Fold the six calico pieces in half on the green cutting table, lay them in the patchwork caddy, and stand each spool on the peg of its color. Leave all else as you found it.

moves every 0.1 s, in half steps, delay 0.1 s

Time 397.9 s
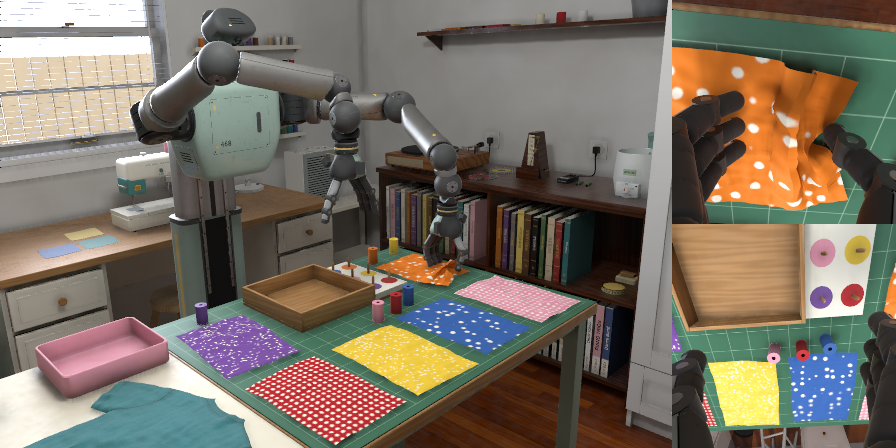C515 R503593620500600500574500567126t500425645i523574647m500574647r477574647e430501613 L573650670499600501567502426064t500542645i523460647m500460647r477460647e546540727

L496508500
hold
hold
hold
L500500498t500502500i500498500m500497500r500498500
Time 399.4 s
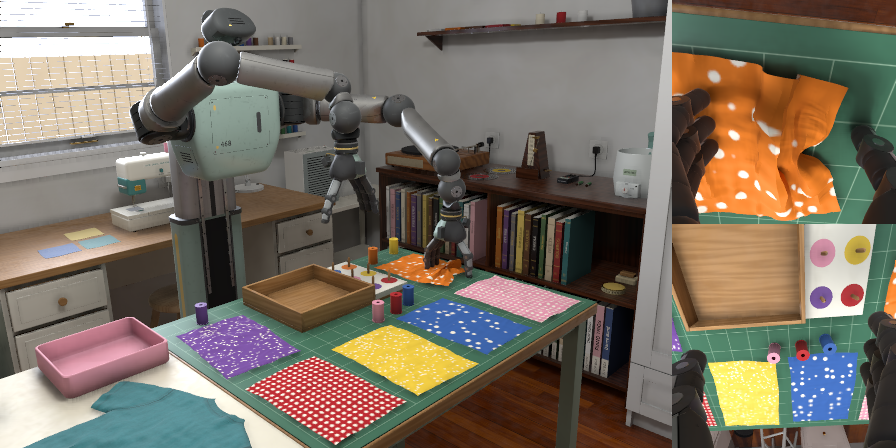C515 R503593620500600500574500567126t500425645i523574647m500574647r477574647e430501613 L576652668499600501567502426115t500569644i523435646m500436646r477436646e545542724

L502496496t500496501i500502500
L504498496t500495501m500501500
L504498498
L502498498
L502498496
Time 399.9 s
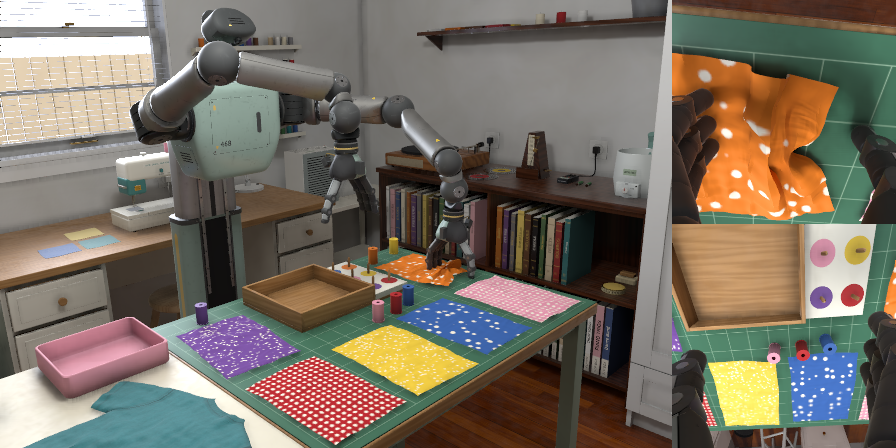C515 R503593620500600500574500567126t500425645i523574647m500574647r477574647e430501613 L578651666499600501567502426110t500565645i523437646m500437647r477436647e544542722

hold
hold
hold
L498496500
L498492500
L496486500
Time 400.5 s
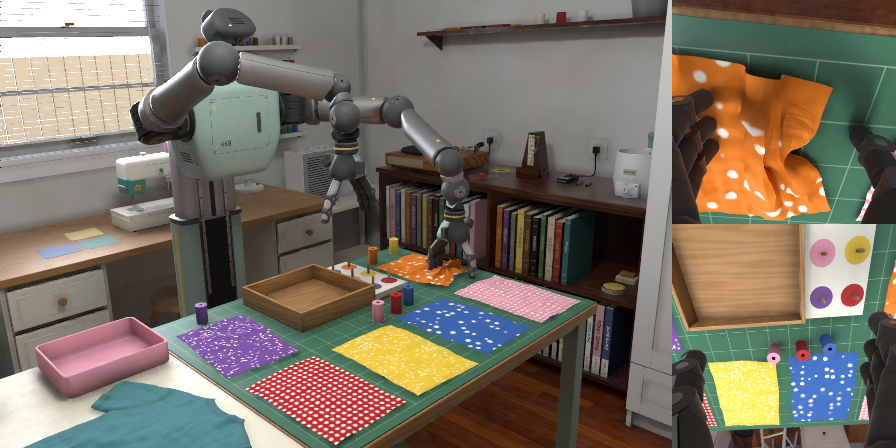C515 R503593620500600500574500567126t500425645i523574647m500574647r477574647e430501613 L578651666499600501567501426110t500565645i523437646m500437647r477436647e544542721

L496480500498500498500
L496474502
L496468502
L494462503
L493458505
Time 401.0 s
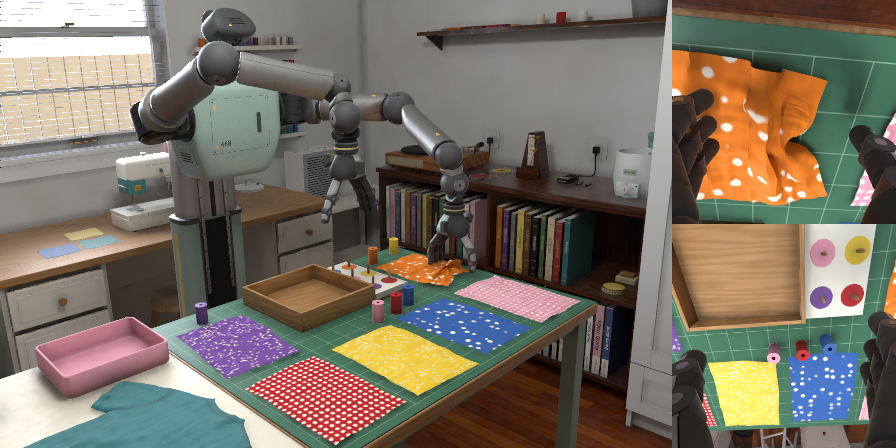C515 R503593620500600500574500567126t500425645i523574647m500574647r477574647e430501613 L578645666500600500567500426110t500565645i523437646m500437647r477437647e545538725

L489452511
L484446516
L480440518
L478436521e501460528
L478438521e501466528
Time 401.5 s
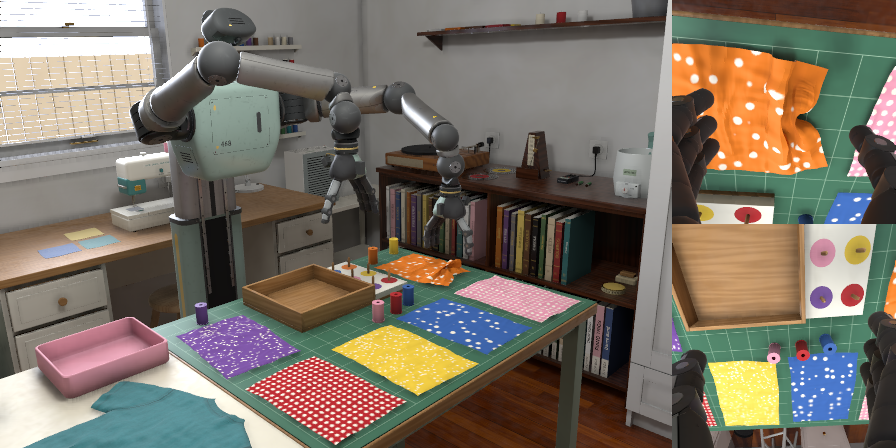C515 R503593620500600500574500567126t500425645i523574647m500574647r477574647e430501613 L574630670500600500567500426110t500565645i523437646m500437647r477437647e546529733

L478442521e499470528
L482454516e500482518
L486468514e499488512
L491482507
hold
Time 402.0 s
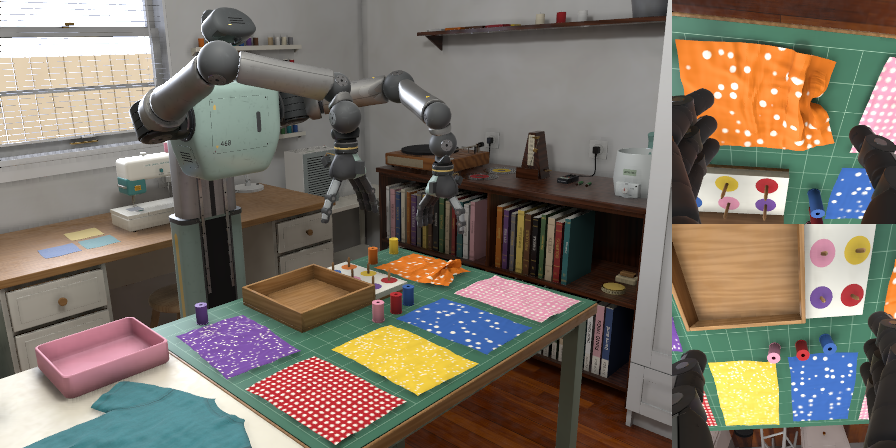C515 R503593620500600500574500567126t500425645i523574647m500574647r477574647e430501612 L570619674500600500567500426110t500565645i523437646m500437647r477437647e546524740

hold
hold
hold
L498502498t500498500i500504500m500504500r500503500
L500506496t500494500i500508500m500507500r500507500
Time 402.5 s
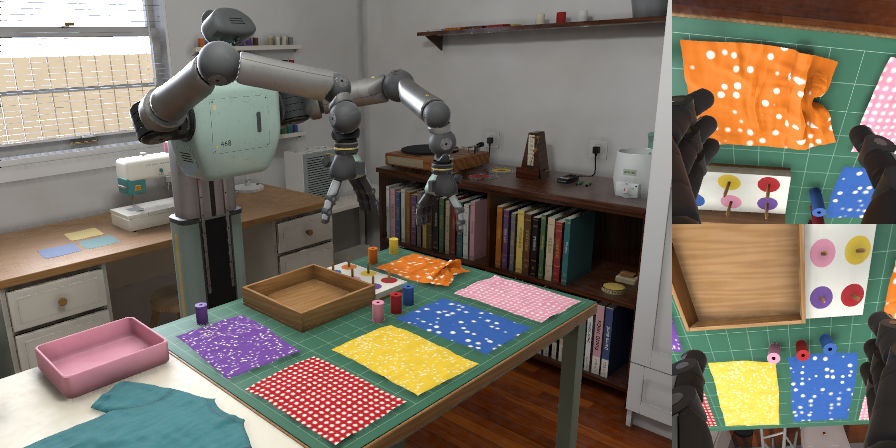C515 R503593620500600500574500567126t500425645i523574647m500574647r477574647e430501612 L571620674500600500567500426109t500564645i523438646m500438647r477437647e546524740

L502512496t500491500i500511500m500510500r500509500
L503518494t500490500i500511500m500511500r500511500
L503524494t500492500i500511500m500511500r500511500
L503524494t500493500i500511500m500511500r500512500
L505524493502500500500t500494500i500512500m500512500r500511500
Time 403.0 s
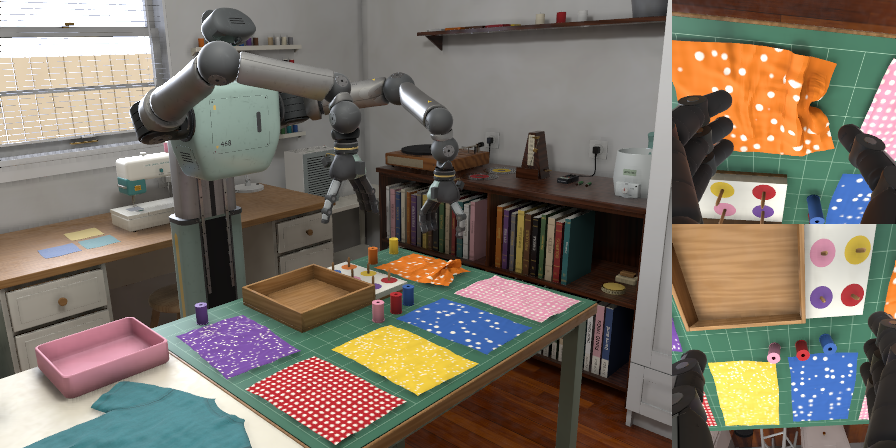C515 R503593620500600500574500567126t500425645i523574647m500574647r477574647e430501612 L572626672499600500567501426080t500553645i523456646m500455646r477454647e547527736

L505524493t500493500i500512500m500512500r500512500
L503524492t500491500i500511500m500512500r500512500
L501524494500500500500t500490500i500505500m500505500r500506500
L502524496t500490500i500504500m500505500r500505500
L502522496t500490500r500504500
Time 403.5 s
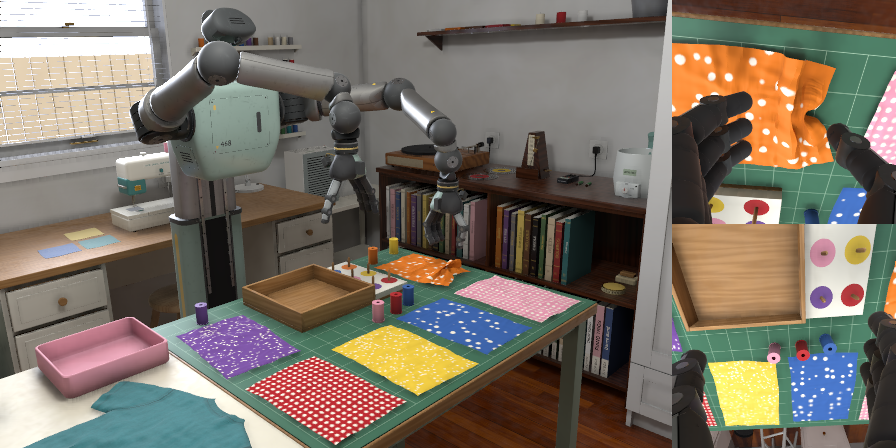C515 R503593620500600500574500567126t500425645i523574647m500574647r477574647e430501612 L574633670499600501567502426057t500541645i523467646m500467647r477466647e546531732

L502522496500500500500t500494500i500500501m500501500r500501500
L502522496i500503500m500503500r500503500
L500522496i500501500m500501500r500501500
L498522498500500500500t500496500
L498520498i500502500m500501500r500502500
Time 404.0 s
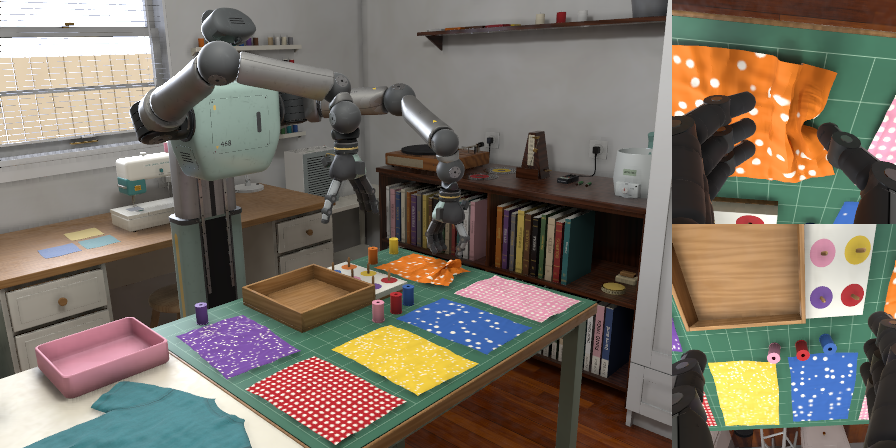C515 R503593620500600500574500567126t500425645i523574647m500574647r477574647e430501612 L575639669499600502567502426050t500536645i523469647m500469647r477469647e546535729

L498520500t500491498i500504499m500504499r500505499
L498518500t500498500i500500501m500499500r500500499
L498518500i500499500m500499500r500499500
L498518500
L496520500
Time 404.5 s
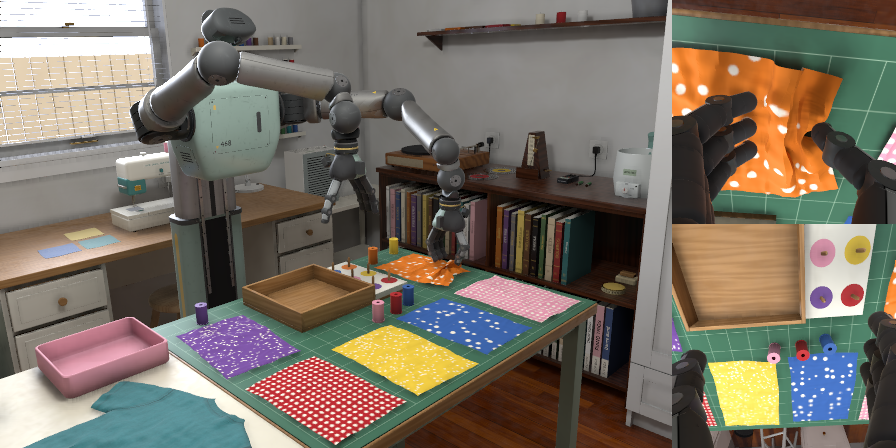C515 R503593620500600500574500567126t500425645i523574647m500574647r477574647e430501612 L575645669498600502567502426045t500533645i523470647m500469646r477470646e546538727

L496518500
L496516502
L498514502
L498512500
L498508500
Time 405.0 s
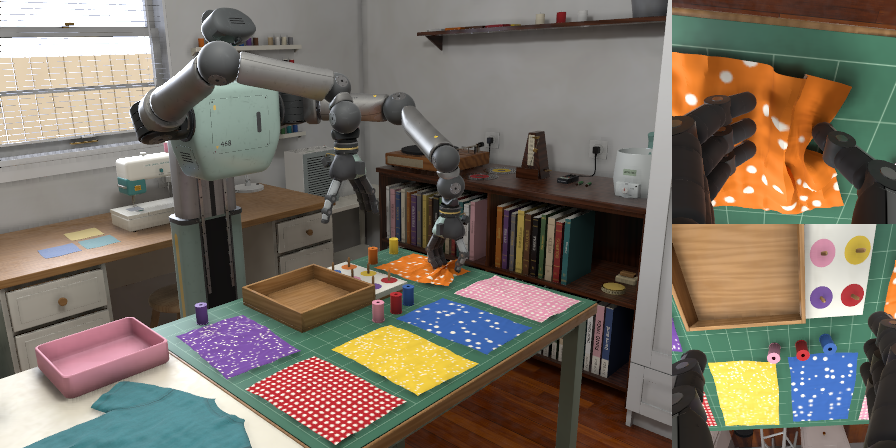C515 R503593620500600500574500567126t500425645i523574647m500574647r477574647e430501612 L575650669498600501567502426046t500533645i523469646m500469646r477469647e545541726

L496506500
hold
hold
hold
L494500503t500504500i500496500m500496500r500496500
L493500505t500508500i500493500m500493500r500493500
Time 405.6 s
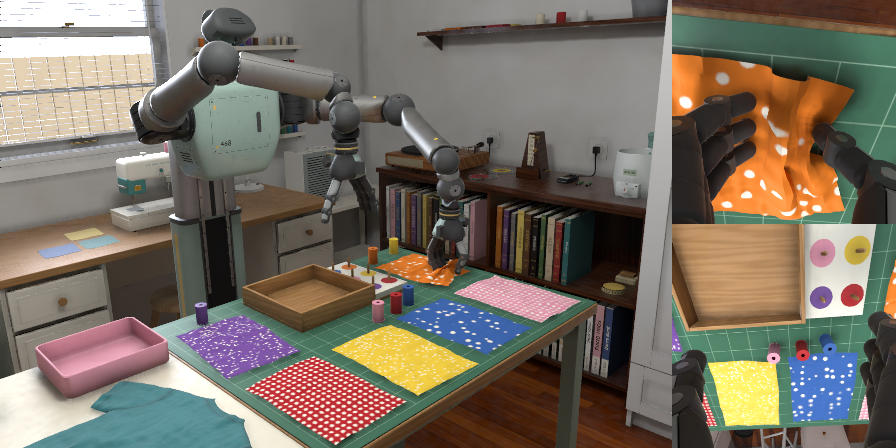C515 R503593620500600500574500567126t500425645i523574647m500574647r477574647e430501612 L575651669499600501567502426046t500533645i523469646m500469646r477469647e545541726

L491500507t500513499i500490500m500490500r500490500
L493498507t500517499i500489500m500489500r500489500
L493498505t500520499i500486500m500488500r500488500
L493498505t500513500i500484500m500489500r500488500
L491498505t500505501i500486500r500491500
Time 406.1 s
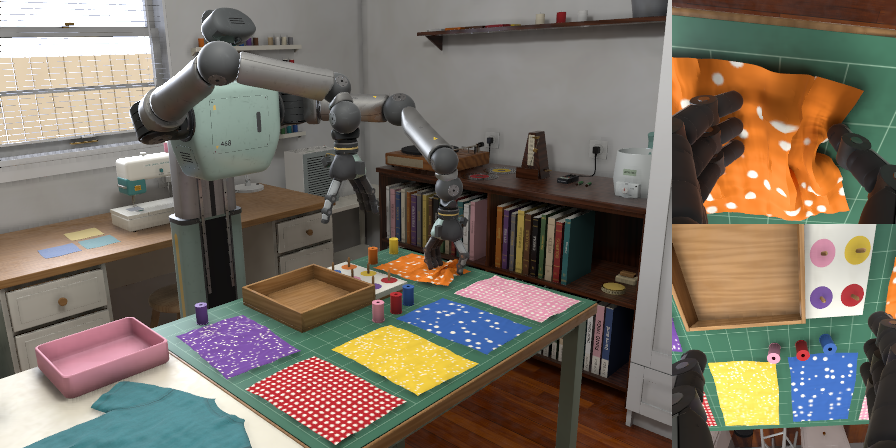C515 R503593620500600500574500567126t500425645i523574647m500574647r477574647e430501613 L574651670499600501567502426082t500553644i523453647m500453647r477454647e546541728

L493498507i500489499r500494500
L493498507t500498500
L493498505i500501500r500499500
L493498505t500499500i500505501
L493498505
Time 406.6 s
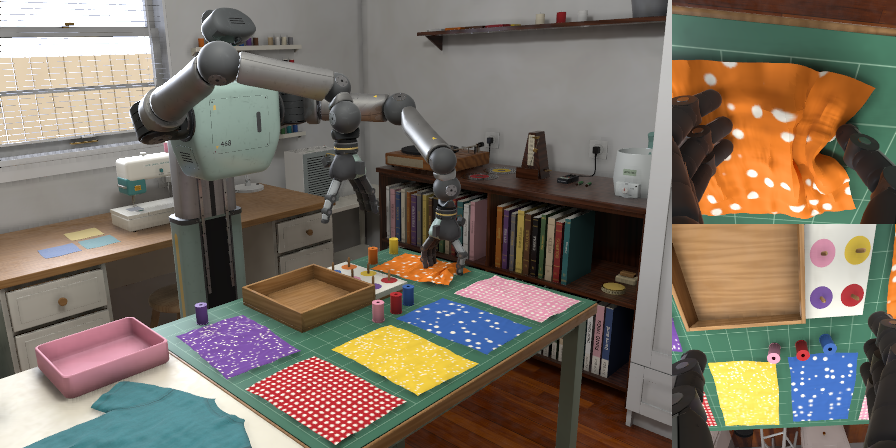C515 R503593620500600500574500567126t500425645i523574647m500574647r477574647e430501612 L572651672498600501567502426085t500552645i523445646m500450646r477449647e546541730

L493498507i500504500
L493498505
L494498503
hold
hold
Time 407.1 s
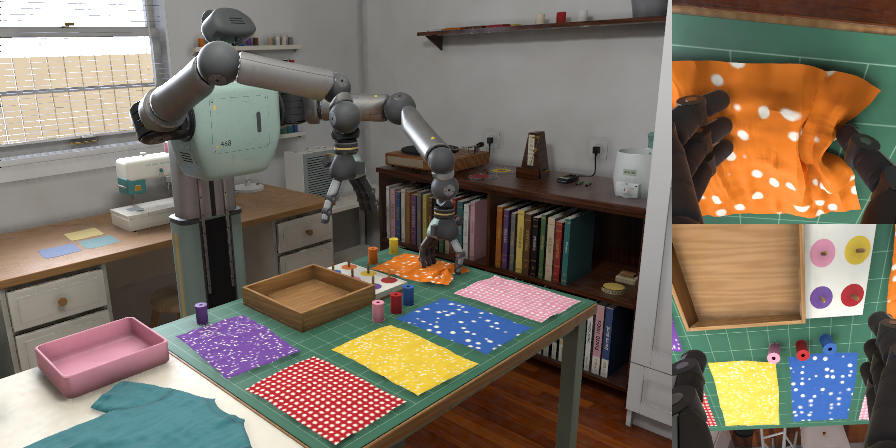C515 R503593620500600500574500567126t500425645i523574647m500574647r477574647e430501612 L572651673499600501567502426086t500553645i523449646m500450646r477449647e546541731

L498496502t500501500i500498500m500497500r500498500
L496492502t500506500i500494500m500494500r500494499
L496486500498500498500t500509500i500491500m500491500r500491500
L496480500r500493500
L496474502498500498500
L496468502t500502500
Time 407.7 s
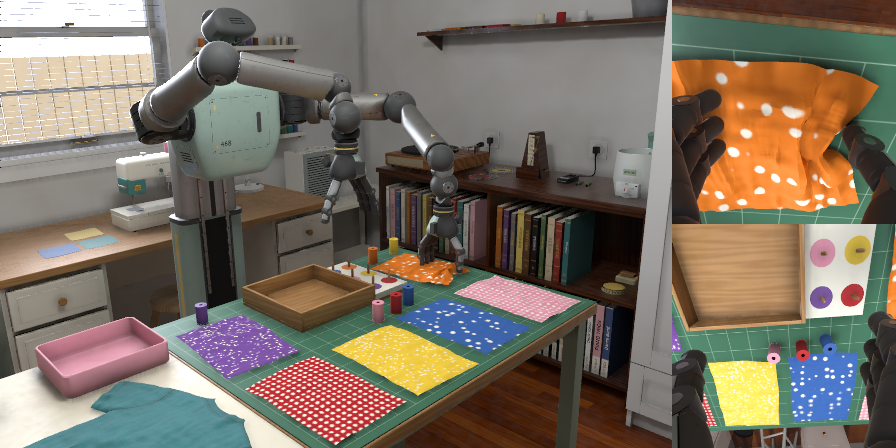C515 R503593620500600500574500567126t500425645i523574647m500574647r477574647e430501612 L571648673499600500567501426102t500561645i523441647m500441647r477441647e547539733

L495462511e501474510
L494458519e502472518
L491454529
L490450537
L491450541
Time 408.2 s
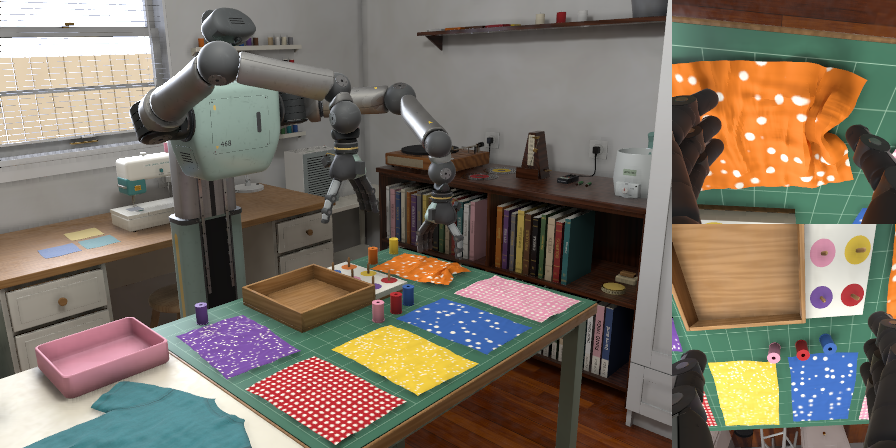C515 R503593620500600500574500567126t500425645i523574647m500574647r477574647e430501612 L570638678500600500567500426104t500562645i523440647m500440647r477440647e548532742

L493452539
L494462531
L495472523
L495484513
L496494504
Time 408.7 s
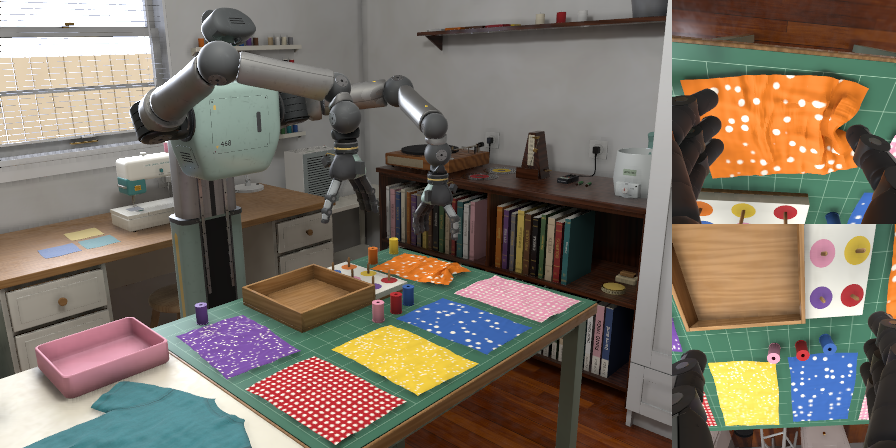C515 R503593620500600500574500567126t500425645i523574647m500574647r477574647e430501612 L569628686500600500567500426104t500562645i523440647m500440647r477440647e547528752

hold
hold
hold
B500506500
B500517500
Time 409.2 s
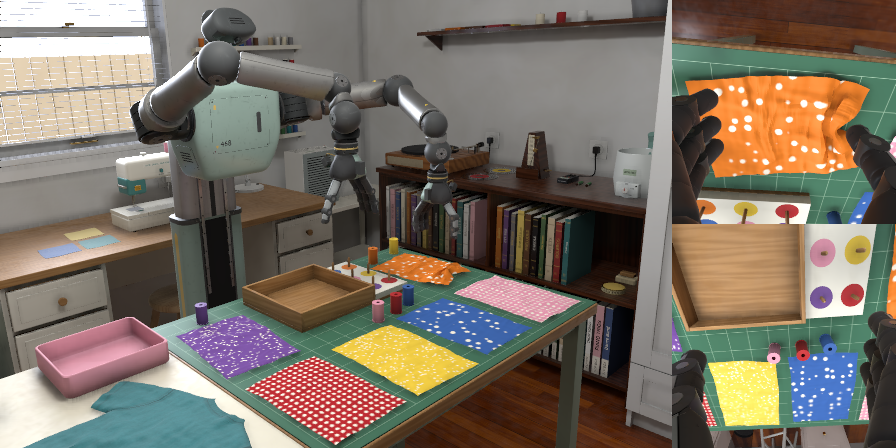C515 R503593620500600500574500567126t500425645i523574647m500574647r477574647e431501613 L569628686500600500567500426104t500562645i523440647m500440647r477440647e548528752

B500529499
B500539499
B500547500
B500554500
B500556499
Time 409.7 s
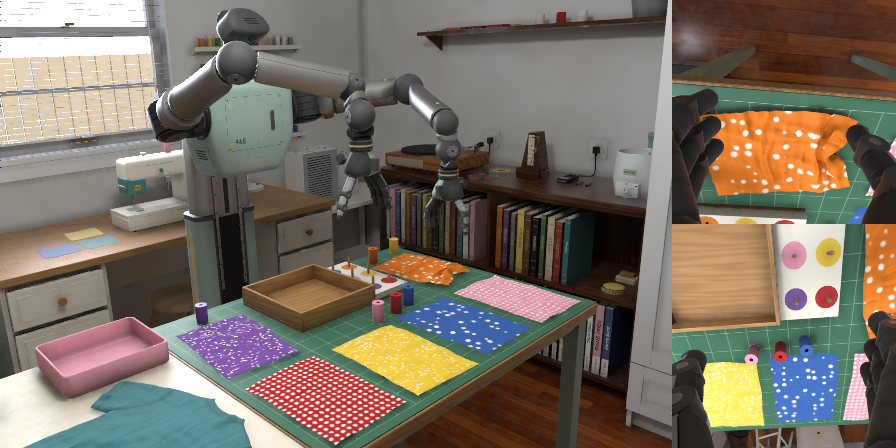C515 R518593632500600500574500567126t500425645i523574647m500574647r477574647e447501628 L584628699500600500567500426104t500562645i523440647m500440647r477440647e564528766

B500557499
B500555499
B500551499
B500544499
B500536500
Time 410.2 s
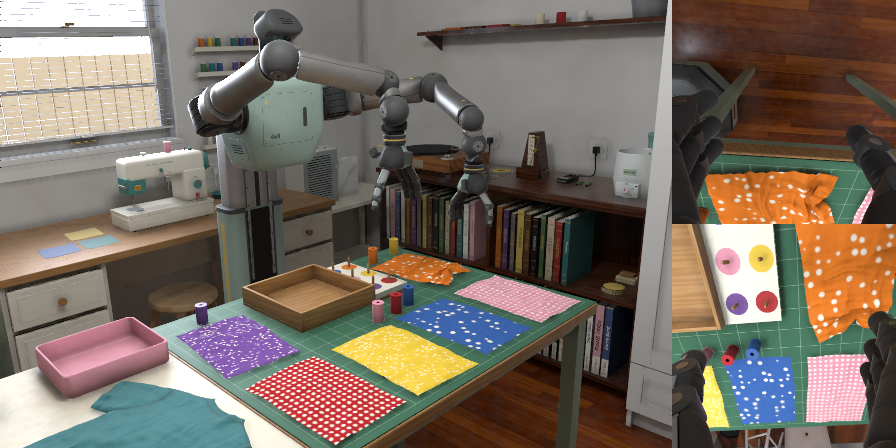C515 R541593654500600500574500567126t500425645i523574647m500574647r477574647e467501646 L607628720499600500567500426104t500562645i523440647m500440647r477440647e585528784

B500525500
B500513500
hold
hold
hold
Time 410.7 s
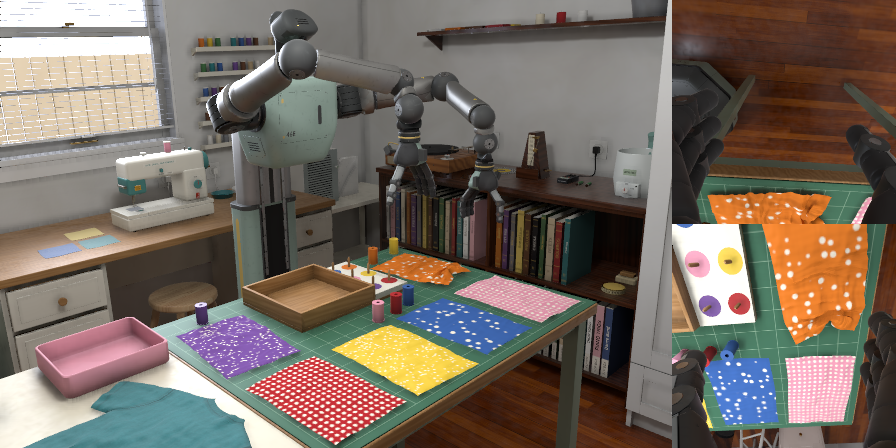C515 R546593657500600500574500567126t500425645i523574647m500574647r477574647e472501650 L612628724500600500567500425104t500562645i523440647m500440647r477440647e590528789

hold
hold
hold
hold
hold
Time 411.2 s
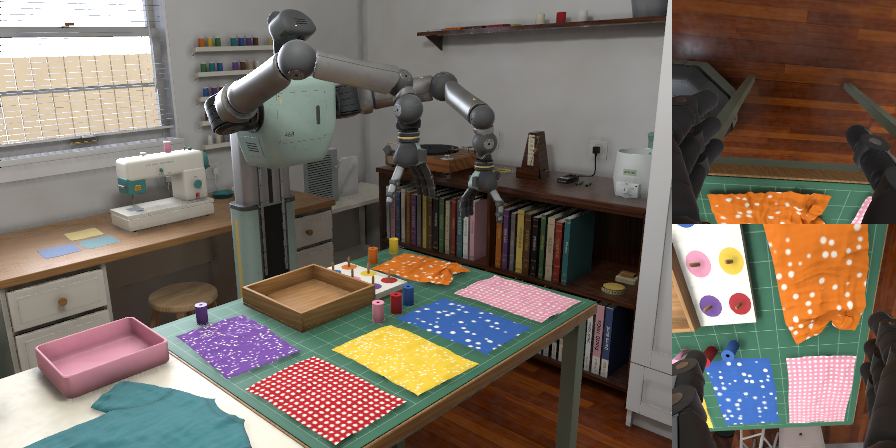C515 R546593658500600500574500567126t500425645i523574647m500574647r477574647e473501651 L612628724499600500567500426104t500562645i523440647m500440647r477440647e590528789

hold
hold
R498498502500494500500t500503500i500497500m500497500r500497500 L494498497t500495500i500504500m500504500r500503500
R498500502500488500500t500507500i500493500m500493500r500493500 L487498491t500494500i500505500m500505500r500504500
R496500500500480500500t500510500i500491500m500491500r500491500 L478498484500498500500i500505500m500505500r500505500
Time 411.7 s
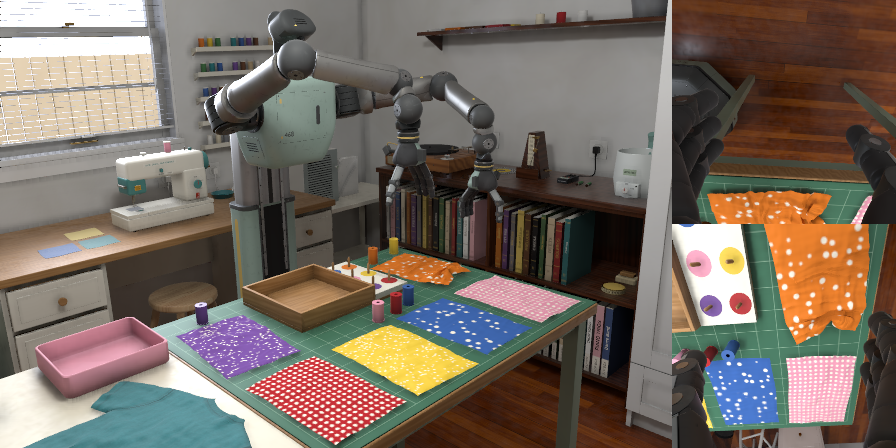C515 R546593658500600500572500569126t500426645i523572647m500572647r477572647e473501651 L612628723500600500567500426100t500560645i523442646m500442647r477442647e590528788

R494502499500472500500t500510500i500490500m500490500r500490500 L471498479t500499500i500501500m500501500r500501500
R494502499500466500500t500509500i500490500m500490500r500490500 L467498476500498500500t500495501i500503501m500503501r500502501
R496504500500464500500t500507499i500490499m500490499r500490499 L462498472500496500500t500501500i500501500m500501500r500502500
R496504500500464500500t500506499i500496499m500496499r500496499 L464498472t500499500i500502500m500502500r500501500
R496504500500464498500t500505500i500497500m500497500r500497500 L465498474500498500500t500495500i500504500m500504500r500504500
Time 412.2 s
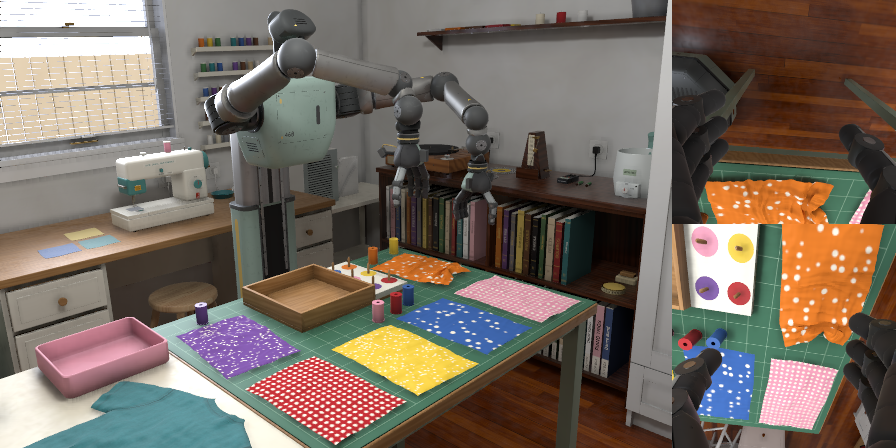C515 R546595658500600500550500586098t500440645i523556647m500556647r477556647e473500652 L604628717500600500569500427092t500556645i523446647m500446647r477446647e590529784

R496506500500464498500t500504502i500496501m500496501r500496501 L465498474500498500500t500500499i500501500m500500499r500499500
R496508500500464500500t500497500i500499500m500499500r500499500 L465498474500496500500i500499500m500499500r500500499
R496508500500466500500t500500499 L466498472t500502500r500499500
R496508500500468500500t500501499i500499500m500499500r500499500e507496509 L469500474500498500500
R496510500500468500500t500515500i500493500m500493500r500493500e507498509 L469500475500498500500
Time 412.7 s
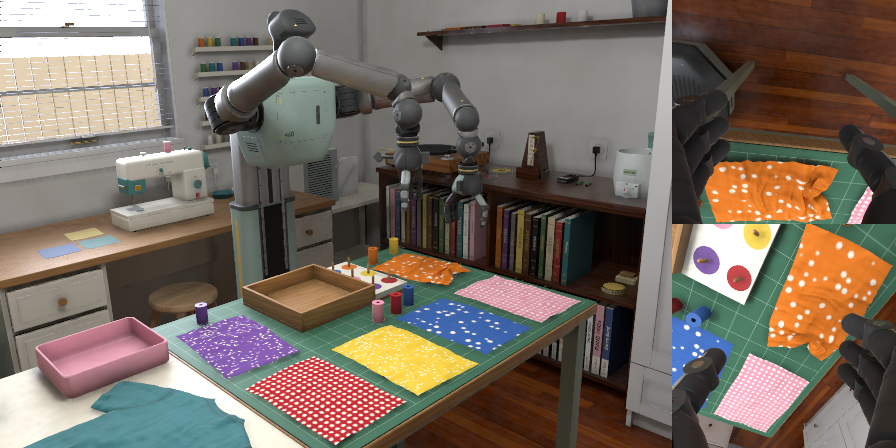C515 R545597658500600500519500598095t500442645i523554647m500554647r477554647e473499653 L596628710500600500570500429092t500556645i523447647m500446647r477446647e590529777

R496512500500468500500t500502500i500501500m500501500r500501500e507500507 L467500478500498500500
R496512500500470500500i500502500m500502500r500502500 L469498477500498500500
R498510500500472500500 L471498477498498498500
R496512500500472500500 L471500477500496498500
R496514500502472498500 L471500479500498500500
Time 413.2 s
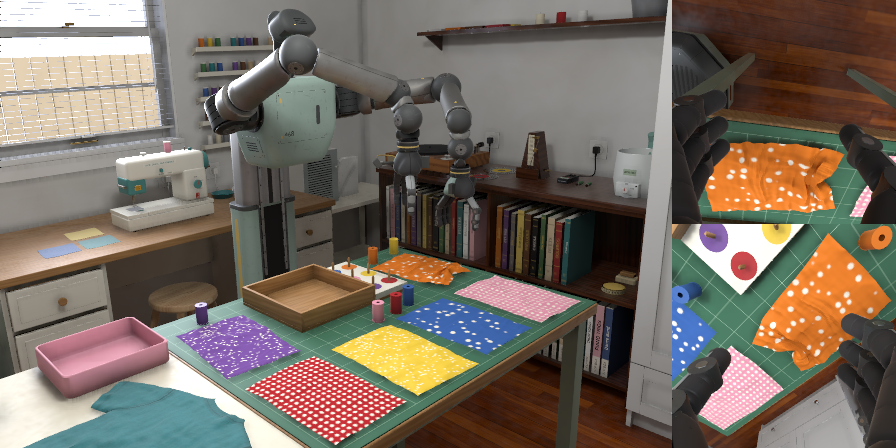C515 R545600657500600500491500600091t500445645i523554647m500554647r477554647e474498654 L588629704500600500572500431092t500556645i523447647m500446647r477446647e590530771

R496516500500472500500 L474500481500498500500
R496516500500474500500 L474500481e495498474
R496514502500474500500 L476500481500498500500e495498474
R496516500500476500500 L476500481e495498476
R496516500500478500500 L476500483500498500500
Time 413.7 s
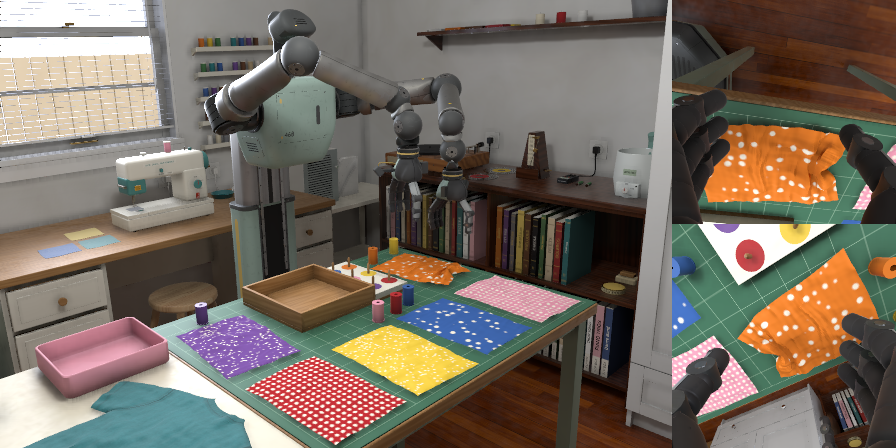C515 R545605658500600500464500593091t500444645i523554647m500554647r477554647e475499655 L581629698500600500573500432092t500556645i523447647m500446647r477446647e588529765

R496516500500478498500 L478500484500498500500
R496518500500478498500e505520491 L480500484
R496518500500482500500e507522491 L482500486
R498510500500490500500 L487500491
hold
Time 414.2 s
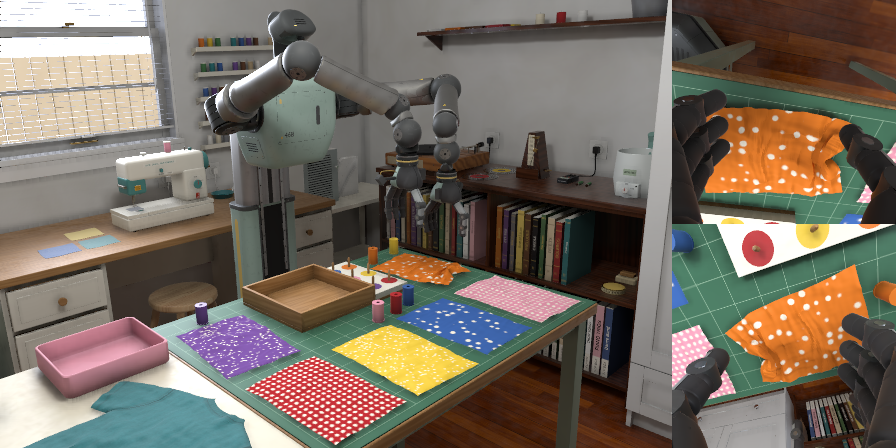C515 R545610658500600500449500586091t500444645i523554647m500554647r477554647e476502654 L577630694500600500574500433092t500556645i523447647m500446647r477446647e587530761

hold
hold
R496498500
hold
R494498499
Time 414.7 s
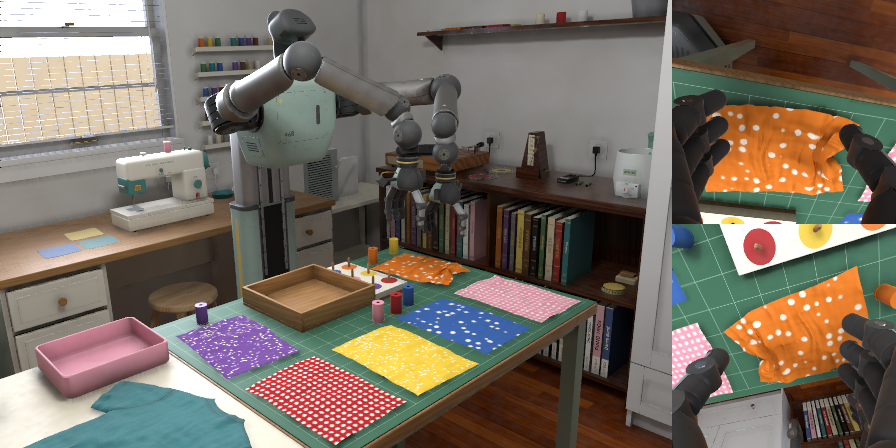C515 R545610658500600500449500586091t500444645i523554647m500554647r477554647e476502654 L577630694500600500574500433092t500556645i523447647m500446647r477446647e587530761

L500498500
hold
L498498500
R496498500
hold
R496502500500496500500 L494498497500498500500
R496510500500488500500 L487500491
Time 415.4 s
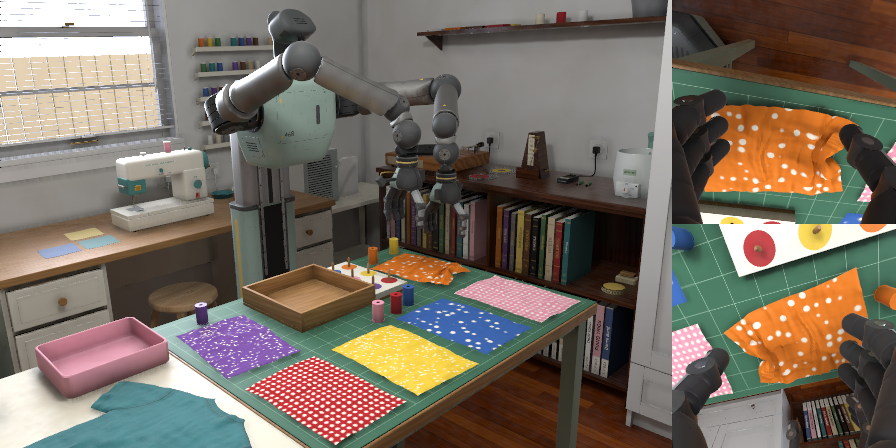C515 R545610658500600500448500585091t500444645i523554647m500554647r477554647e476502654 L577630693500600500574500433092t500556645i523447647m500446647r477446647e587530761

R496518500500484500500 L483500490
R496522500500484500500 L482500488
R496522500500484500500e507526493 L484502488
R496520502500486500500e505526491 L487502489
R496520500500486500500e505524493 L487502491500498500500
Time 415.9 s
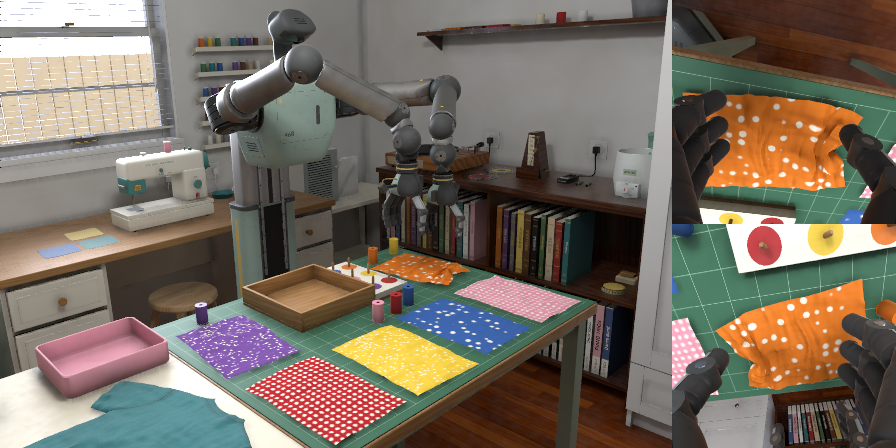C515 R545615658500600500437500578092t500444645i523554647m500554647r477554647e477506653 L574631691500600500575500433092t500556645i523447647m500446647r477446647e586531757

R496520500500488500500e507524495 L487502493
R496520502500490500500e505524493 L489502495
R496522502500490498500e505524493 L491502495
R498522500500490498500e505522495 L491502495
R496524500500492500500e508524497 L491504495
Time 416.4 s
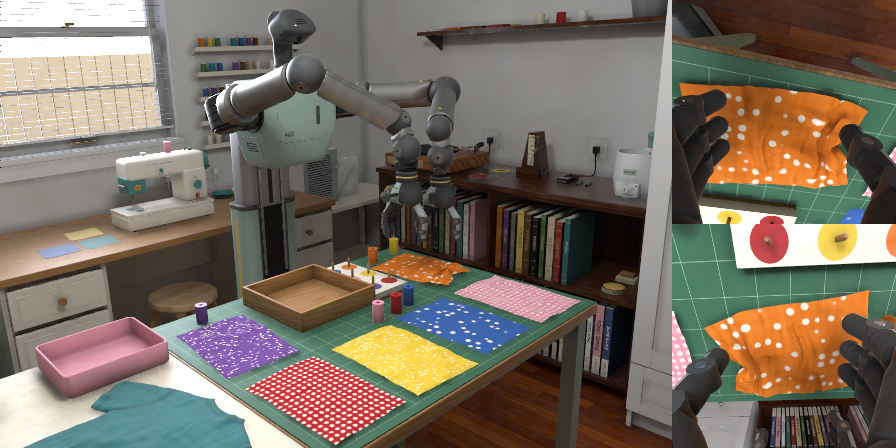C515 R545621658500600500429500570092t500444645i523554647m500554647r477554647e478511651 L572632689500600500575500434092t500556645i523447647m500446647r477446647e586531755

R496522500500494500500e508518501 L493506495
R496522500500494500500e508516503 L496508496
R498522500e508522501 L494510497
R498522502500498500500e505528495 L494512497
R496524502e505530495 L494516497
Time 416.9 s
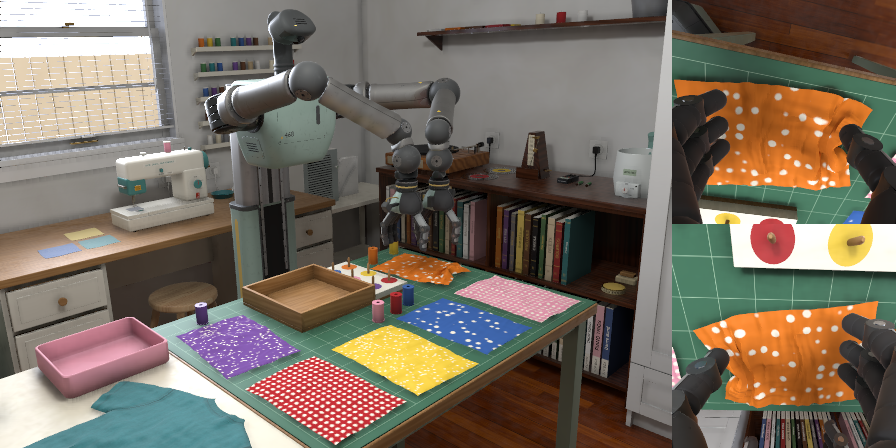C515 R545629658500600500425500566092t500444645i523554647m500554647r477554647e480517651 L570635687500600500575500434092t500556645i523447647m500446647r477446647e585533753

R496524500e505530495 L494518497
R498524502e508530499 L494518497
R500528504 L496518496500500502500
R501532506502498500500 L496520498
R503534506 L496522498
